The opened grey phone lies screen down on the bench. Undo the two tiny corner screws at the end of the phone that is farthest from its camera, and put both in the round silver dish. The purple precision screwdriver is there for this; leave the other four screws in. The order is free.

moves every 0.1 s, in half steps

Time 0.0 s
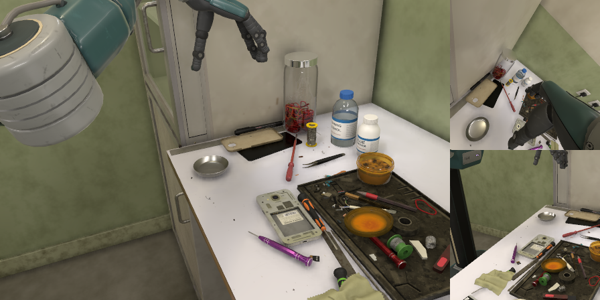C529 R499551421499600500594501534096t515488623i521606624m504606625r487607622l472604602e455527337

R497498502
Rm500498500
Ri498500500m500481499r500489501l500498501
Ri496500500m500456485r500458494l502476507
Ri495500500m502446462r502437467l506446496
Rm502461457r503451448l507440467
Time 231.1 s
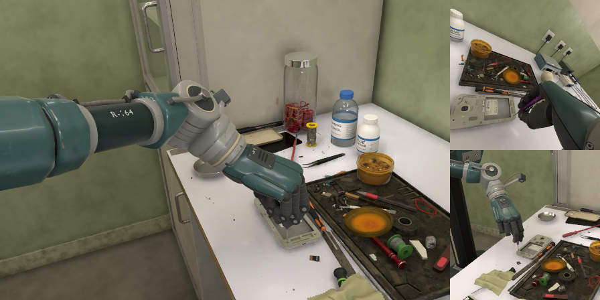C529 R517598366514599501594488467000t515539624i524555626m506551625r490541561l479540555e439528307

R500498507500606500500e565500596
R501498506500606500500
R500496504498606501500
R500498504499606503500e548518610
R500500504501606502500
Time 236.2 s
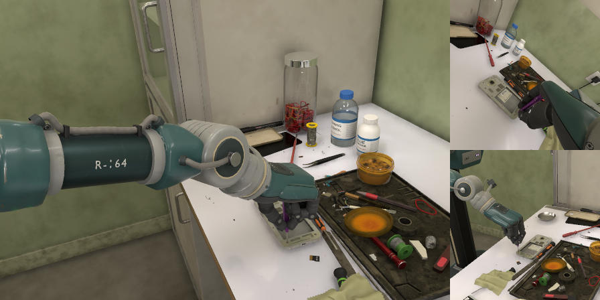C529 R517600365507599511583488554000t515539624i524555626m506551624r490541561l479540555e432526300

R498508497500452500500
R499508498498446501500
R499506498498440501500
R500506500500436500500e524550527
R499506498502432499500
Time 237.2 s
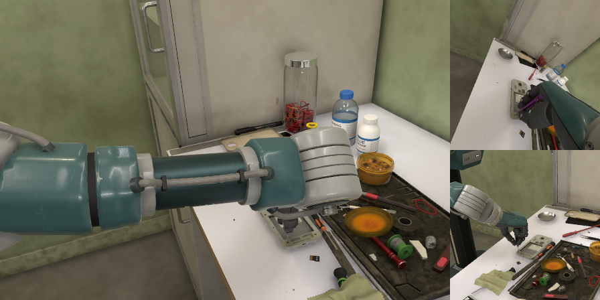C529 R519600365496599514506487599000t515539624i524555626m506551624r490541561l479540555e444541315

R496506500498492501500
hold
hold
R496498500
R497492502498504501500
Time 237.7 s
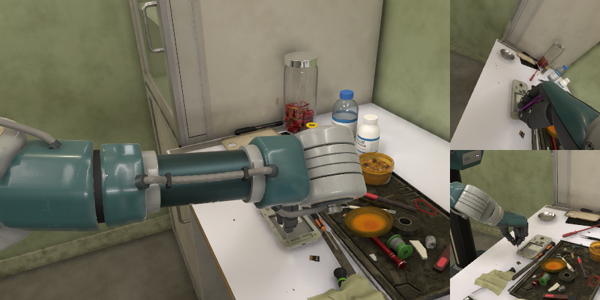C529 R518599364495599513504487599000t515539624i524555626m506551625r490541561l479540555e445541316

R496490500498520501500e482486476
R494490501500540500500e465482451
R493492500500564500500e449480433
R493496500500580500500e446478432
R494496501499580498500
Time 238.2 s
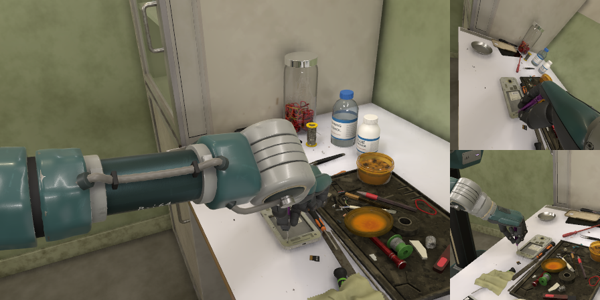C529 R518598364501599513550488586000t515539624i524555626m506551625r490541561l479540555e437536304

R493498504501568497500
R494498506502558499500
R496498505502554499500
R496498505500552500500
R496498505500552500500e499470503
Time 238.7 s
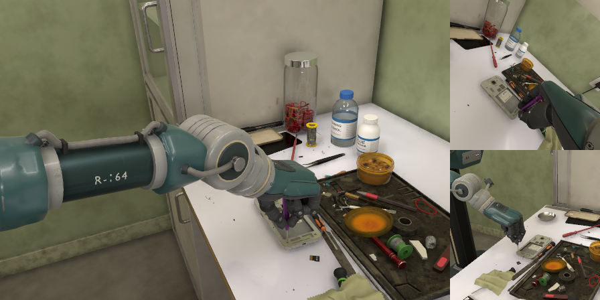C529 R517598365508599511584488553000t515539624i524555626m506551625r490541561l479540555e431531298

R495498503500552500500
R496496505500552500500
R496498505500562500500
R499498506502576499500
R499498506502588499500e542502544
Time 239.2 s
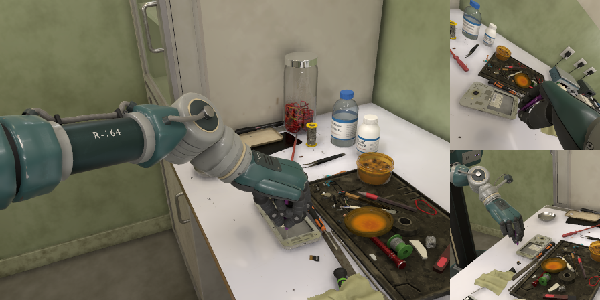C529 R517598366512599506599488501000t515539624i524555626m506551625r490541561l479540555e434529301

R500498507500596500500
R500496507500602500500e567498583
R500498507500604500500
R499500506500606500500e561502605
R500502504498606501500
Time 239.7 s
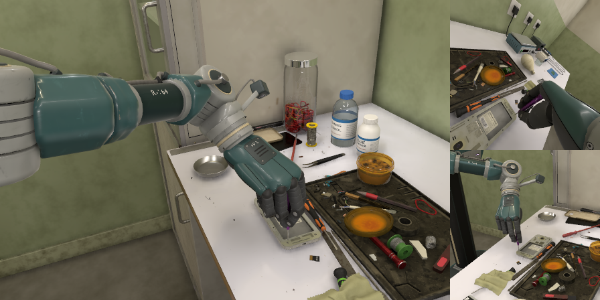C529 R518598366513599495564488424000t515539624i524555626m506551625r490541561l479540555e448529320

R503496505498606501500
R501496506501606502500
R500500504501604502500e532530612
R499500503501598502500
R499498503501590502500
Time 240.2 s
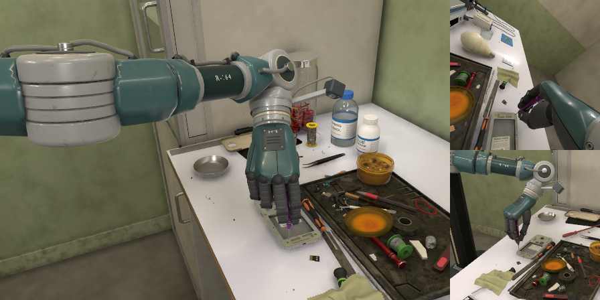C529 R519598367503599487482488402000t515539624i524555626m506551625r490541561l479540555e457535347

R498500501501576502500e510524602
R499498498500556500500e503508588
R499496498499522498500
R496498500499496498500
R494500499500488500500
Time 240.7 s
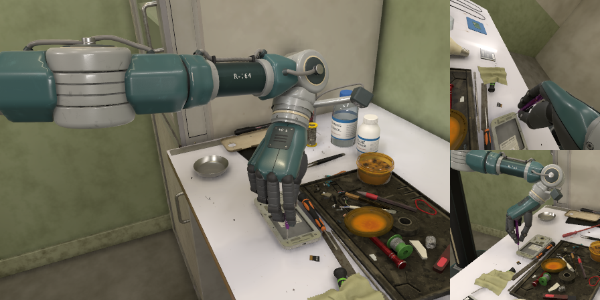C529 R519598367499599486456487411000t515539624i524555626m506551625r490541561l479540555e458537360

hold
hold
hold
hold
R497500499
R497504499
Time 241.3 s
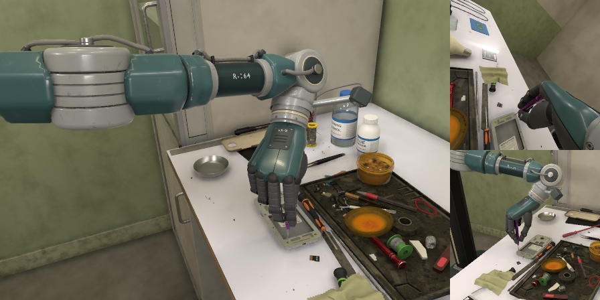C529 R519598367499599487457488411000t515539624i524555626m506551625r490541561l479540555e458536359

R498506501
R497506502
R497504502
R496504500
hold
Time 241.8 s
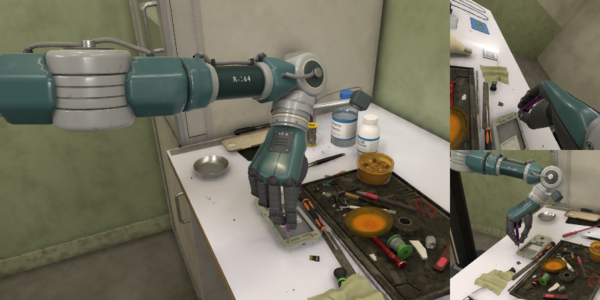C529 R519599367499599487457488411000t515539624i524555626m506551625r490541561l479540555e458537360

hold
R496504500500484500500
R494504499500466500500e499484458
R492504498500446500500
R492504498500432500500
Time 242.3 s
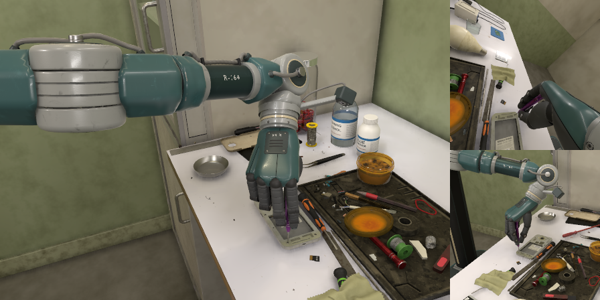C529 R519600367503599487482488402000t515539624i524555626m506551624r490541561l479540555e458534352

R493504500500422500500
R493504500500420500500
R492504498497420499500
R492504498497422499500e475474426
R493506497500422500500
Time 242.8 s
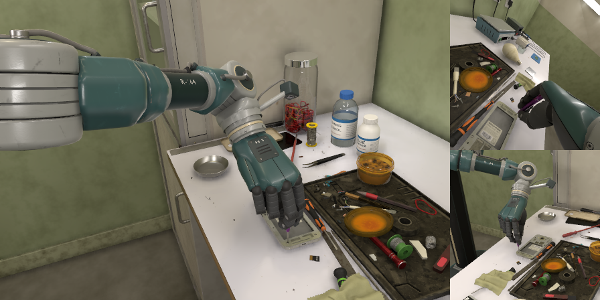C529 R518600367511599491547487413000t515539624i524555626m506551624r490541561l479540555e454528332

R492504495500420500500
R494504494498420501500
R494506494498420501500e457492423
R495506496500420500500
R494506494500420500500
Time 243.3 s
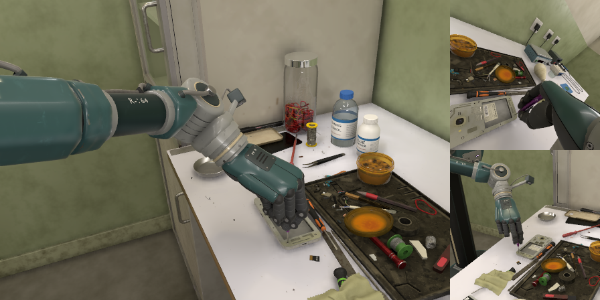C529 R517600366514599500592487462000t515539624i524555626m506551624r490541561l479540555e444526313

R494506494500420500500
R497506495498420501500e457504447
R497506495498420501500
R497508495498424501500
R497506495500434500500e484488486
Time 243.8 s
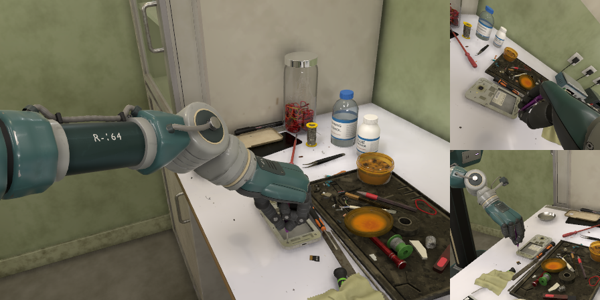C529 R517600365510599508596488527000t515540624i524556626m506551624r490541561l479540555e434526301

R498506497500448500500
R500506496500456500500
R500506496500458500500
R500506496500456500500e501528497
R498506497500454500500
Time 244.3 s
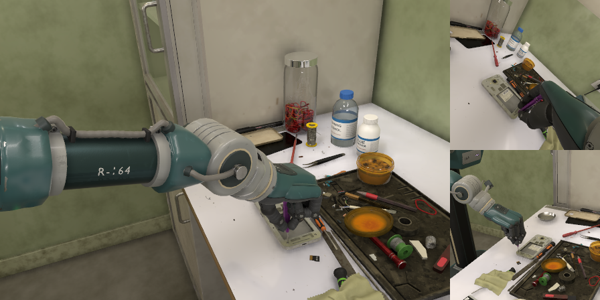C529 R517600365507599512578488561000t515540624i524556626m506551624r490541561l479540555e433525300

R498506497500454500500
R499506498498444501500
R499506498498432501500
R500506500500422500500e538558545
R500506500500420500500
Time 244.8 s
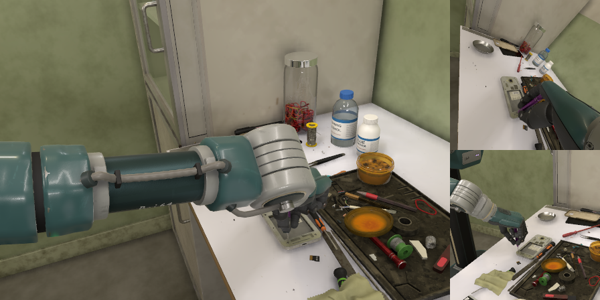C529 R518600364500599513535488593000t515540624i524556626m506551624r490541561l479540555e438535305

R500508500500432500500
R498506501500448500500
R496506500500468500500
R496506500
hold
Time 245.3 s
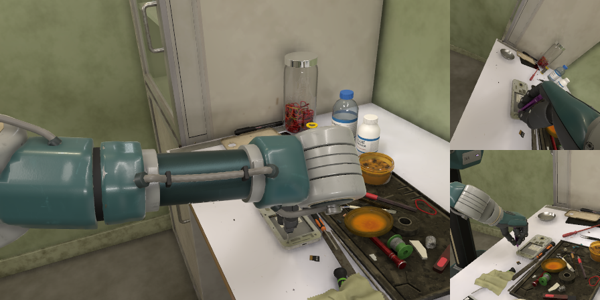C529 R519599364496599513504487599000t515540624i524556626m506551624r490541561l479540555e445540316

hold
hold
R496498500
R496492500498504501500
R496490500500520500500e488486477
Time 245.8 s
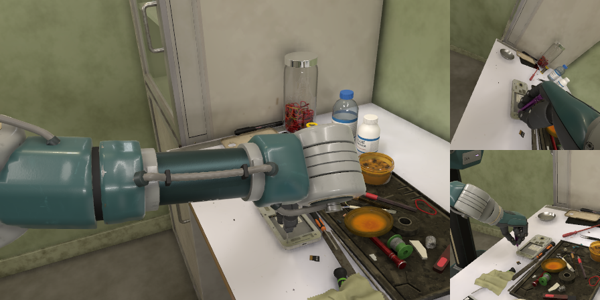C529 R518599364495599513506488599000t515540624i524556626m506551625r490541561l479540555e445540316

R496490500500542500500
R493492500500566500500
R491496501500582500500
R492496503500580500500
R494496506502566499500e472468466
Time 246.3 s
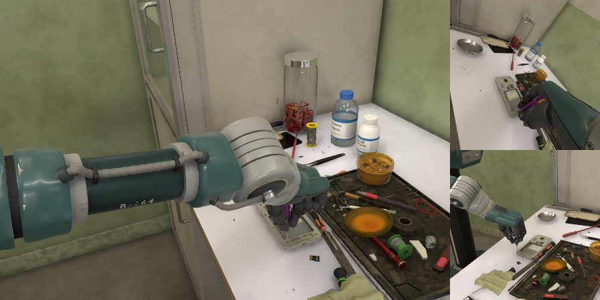C529 R518598364503599513560488579000t515540624i524556626m506551625r490541561l479540555e434535301

R497498507502556499500
R496498505500552500500
R495498503500552500500
R495498503500550500500e497476499
R495498503500550500500
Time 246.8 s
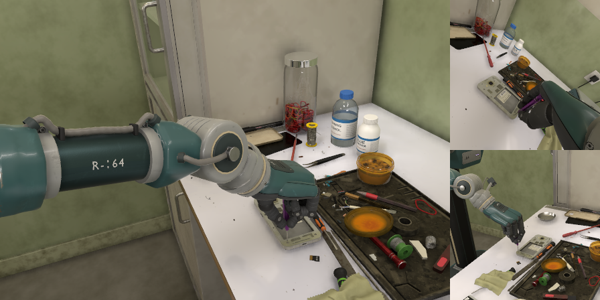C529 R517598365508599510588488546000t515540624i524556626m506551625r490541561l479540555e431527299

R496498505500550500500
R496498505500556500500
R498498504500570500500e524502523
R499496506501582497500
R500498507501592497500e550496556
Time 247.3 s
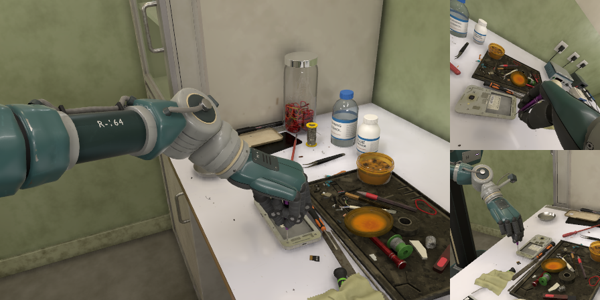C529 R517598366513599504599488490000t515540624i524556626m506551625r490541561l479540555e435527303

R500500507500600500500
R500498507500604500500
R500496507500606500500e565502603
R500498507498606501500
R501498506499606503500
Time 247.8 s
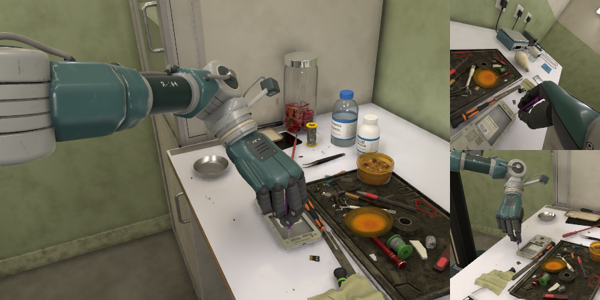C529 R518598366512599492554487417000t515540624i524556626m506551625r490541561l479540555e450527324

R500500504501606502500e543526610
R502500503501604502500
R500500504501600502500
R499500503501594502500
R501498502500580500500
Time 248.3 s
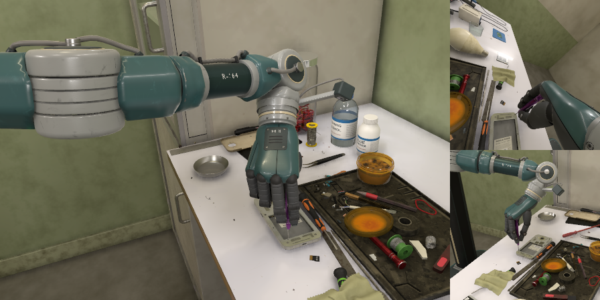C529 R519598367501599487471488405000t515540624i524556626m506551625r490541561l479540555e458535350

R500498500500564500500
R497498499e501506554
R494498499500502500500
R496496498499486498500
hold
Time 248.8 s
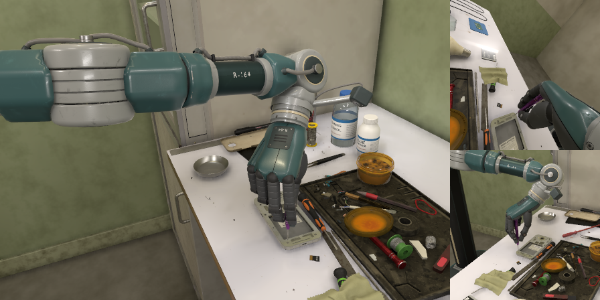C529 R519598366500599487457488411000t515540624i524556626m506551625r490541561l479540555e458536359

hold
hold
hold
R496502500
R496504500
R497506499
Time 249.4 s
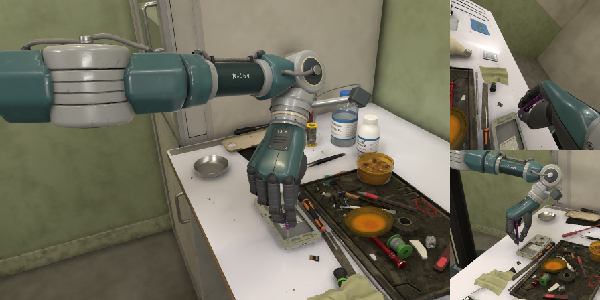C529 R519599367500599486457488410000t515540624i524556626m506551625r490541561l479540555e458536359

R498504501
R497504502
R496502500
R496502500
hold
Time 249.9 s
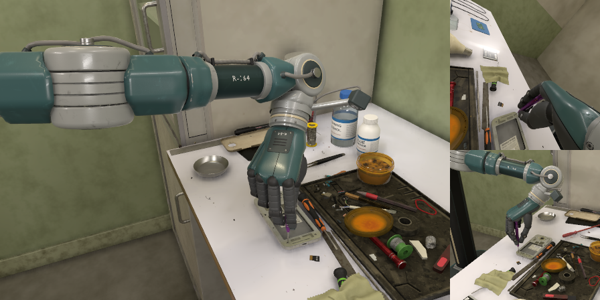C529 R519599367500599486457488410000t515540624i524556626m506551625r490541561l479540555e458537359

hold
R496504500500486500500
R496504500500468500500
R494504499500446500500
R493504500500430500500
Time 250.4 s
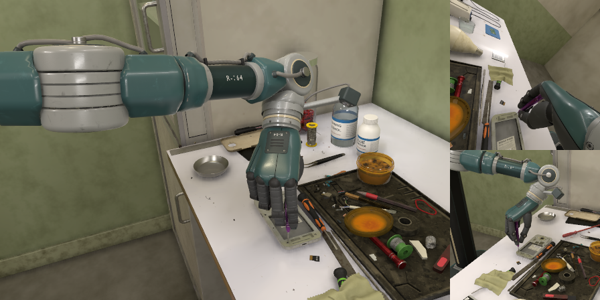C529 R519600367502599487476488404000t515540624i524556626m506551625r490541561l479540555e458535352

R493504500500422500500
R493504500498422501500
R492504498498422501500e478472424
R492506498500420500500
R491504496500420500500
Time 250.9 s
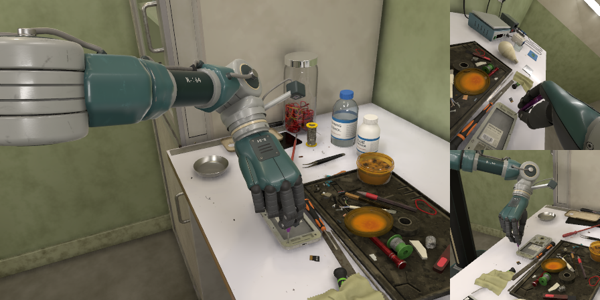C529 R518600367510599491541487410000t515539624i524555626m506551624r490541561l479540555e454528332

R493504497500420500500
R493506497498422501500e461488423
R492506495498420501500
R494506494500420500500
R494506494500420500500
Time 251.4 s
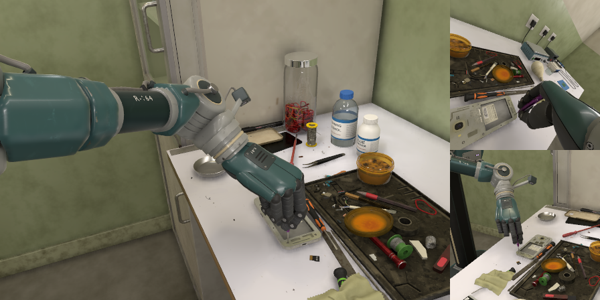C529 R517600366514599499589487456000t515539624i524555626m506551624r490541561l479540555e444526313

R494506494500422500500e450500435
R497506495498420501500
R497506495498420501500
R497508495498422501500
R497506495500434500500e483486485
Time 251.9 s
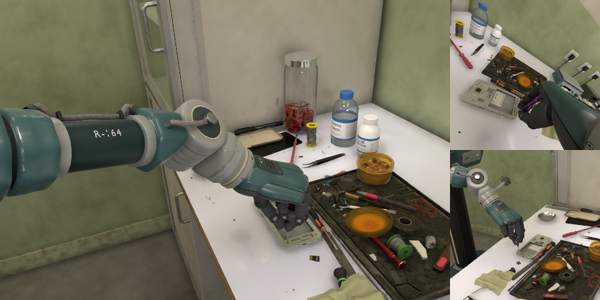C529 R517600365511599507597488521000t515540624i525556626m506551624r490541561l479540555e433526301

R500506496500448500500
R500506496500456500500
R500506496500458500500
R500506496500456500500e501530497
R498506497500456500500
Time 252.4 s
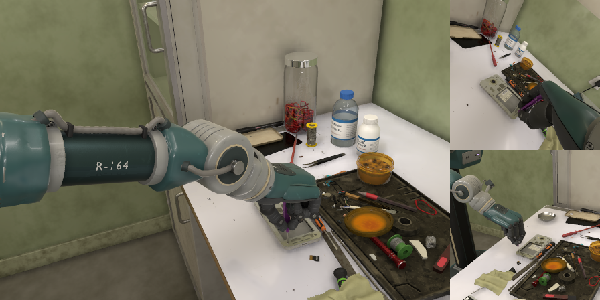C529 R517599365507599511580487558000t515540624i524556626m506551624r490541561l479540555e433525300

R498506497500454500500e504550500
R499506498498444501500
R499508498498430501500
R500506500498422501500e543550549
R500506500500422500500
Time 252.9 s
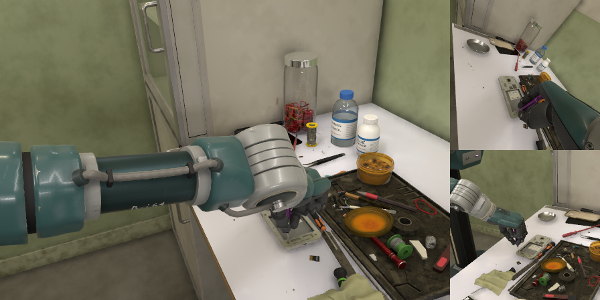C529 R518599364501599513541488590000t515540624i525556626m506551625r490541561l479540555e438536305

R498506501501432502500
R498506501500448500500
R496506500500468500500
hold
hold
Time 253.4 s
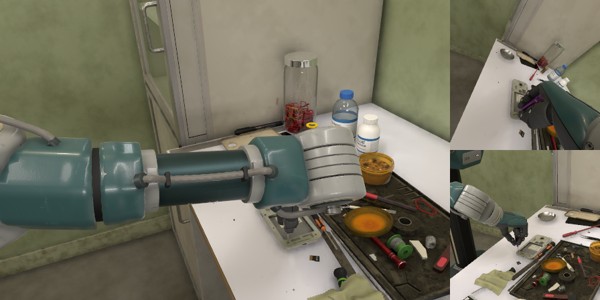C529 R519599364496599513505487599000t515540624i525556626m506551624r490541561l479540555e445540316

R496506500
hold
hold
hold
hold
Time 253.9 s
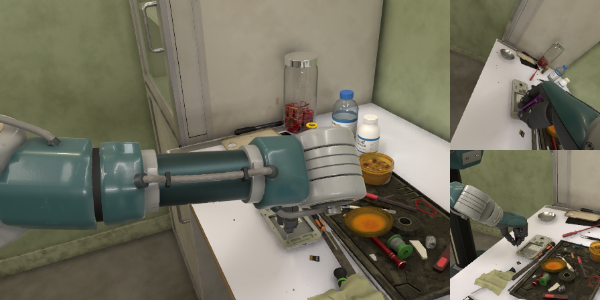C529 R519599364496599513505487599000t515540624i525556626m506551624r490541561l479540555e445540316

R497498502
R497492502498502501500
R497490502498520501500e486486478
R496490500500542500500e470480453
R493490500500566500500
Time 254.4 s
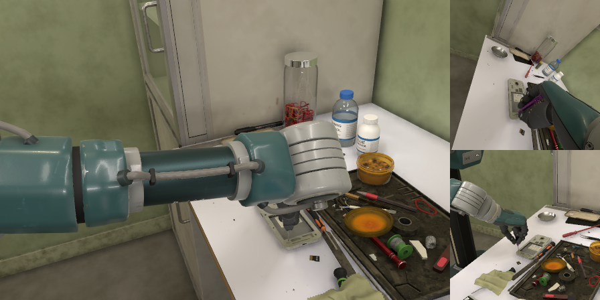C529 R518598364497599513523488597000t515540624i525556626m506551625r490541561l479540555e442538311

R491496501500582500500
R490496504501580497500
R493498504501566497500
R496498505502556499500
R496498505501554502500
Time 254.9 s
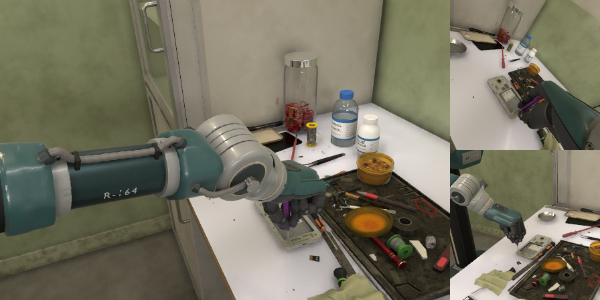C529 R518598365506599512574488567000t515540624i525556626m506551625r490541561l479540555e432532299

R495498503500552500500e493464497
R495496503500550500500
R496496505500548500500e503474505
R496500505500550500500
R496500505500556500500
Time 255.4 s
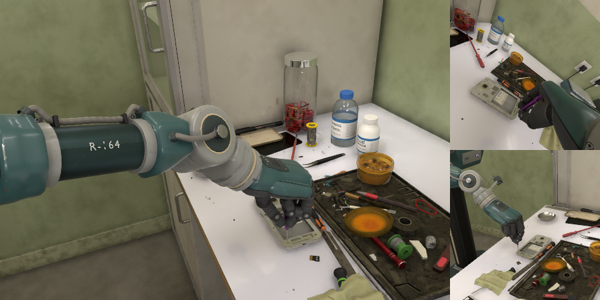C529 R517598365510599509595488530000t515540624i525556626m506551625r490541561l479540555e432526299

R496500505500570500500
R499496506502582499500
R500496507501592497500e548496555
R500498507500600500500
R501498509500604500500
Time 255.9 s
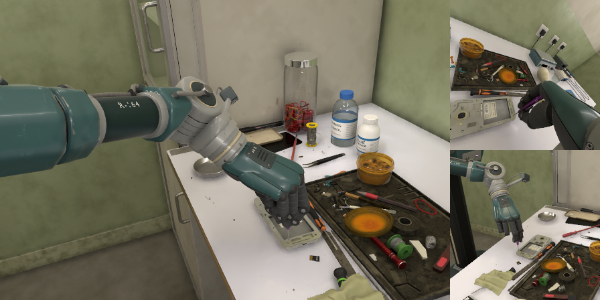C529 R517598366513599500589488457000t515540624i525556626m506551625r490541561l479540555e441526309

R500498507500606500500e566502605
R500498504498606501500
R501498506498606501500
R501500506501606502500
R500500504501604502500e536530610
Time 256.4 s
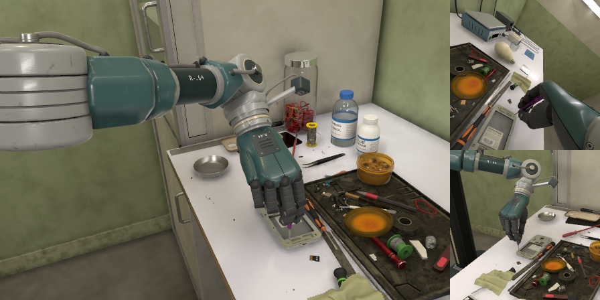C529 R519598367509599489520488403000t515540624i525556626m506551625r490541561l479540555e454530335

R499498503501600502500
R501498502501594502500
R501500502501580502500
R500500500500564500500
Re502512556
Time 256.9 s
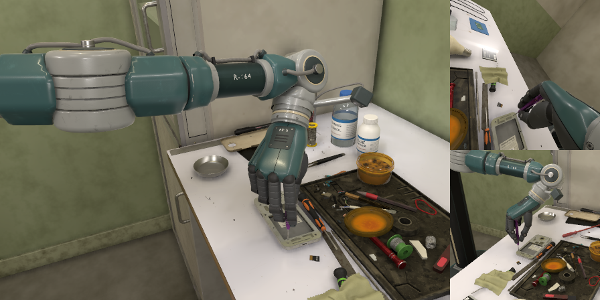C529 R519598367499599487453487413000t515540624i525556626m506551625r490541561l479540555e458537359

R496496500499502498500
R494496499499488498500
hold
R497500499500496500500
hold
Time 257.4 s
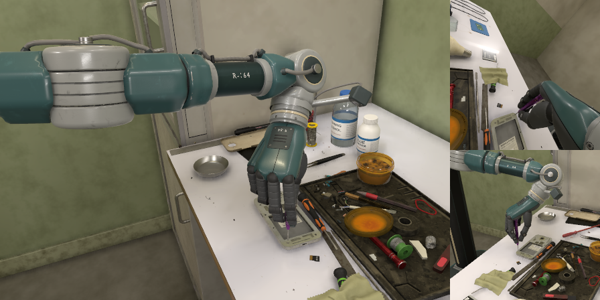C529 R519598366500599486457487410000t515540624i525556626m506551625r490541561l479540555e458536359

R497498502
hold
R497502502
R498506501
R498506501
R497504499
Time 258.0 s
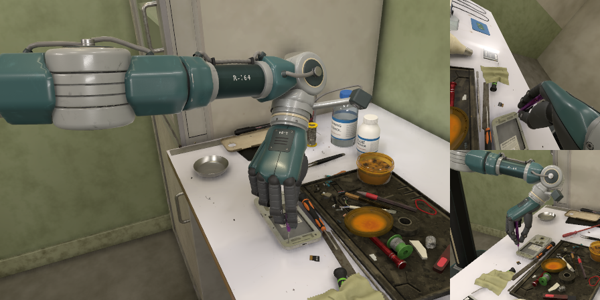C529 R519599367499599486458487410000t515540624i525556626m506551625r490541561l479540555e458537359

R496504500
hold
hold
R496504500500486500500
R494506501500468500500
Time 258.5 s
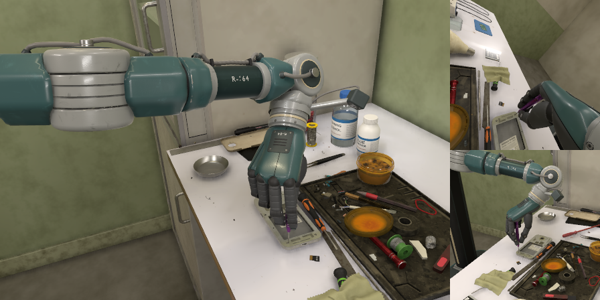C529 R519600367500599486463487408000t515540624i525556626m506551625r490541561l479540555e458537358

R493504500500446500500e497478438
R491504501500432500500
R490504499500422500500
R492506498498420501500
R492504498498420501500e479478421
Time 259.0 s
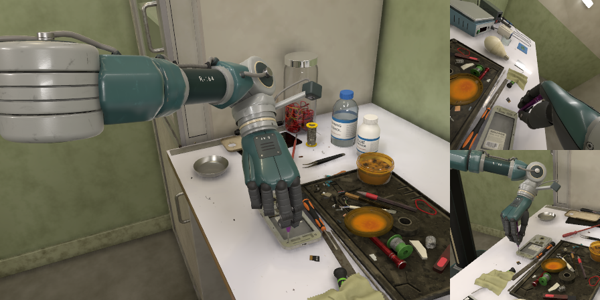C529 R518600367508599489522487403000t515540624i524556626m506551624r490541561l479540555e456531340

R492506498498422501500
R493506497500420500500
R493506497500420500500e465484422
R492506495500420500500
R492504495498420501500
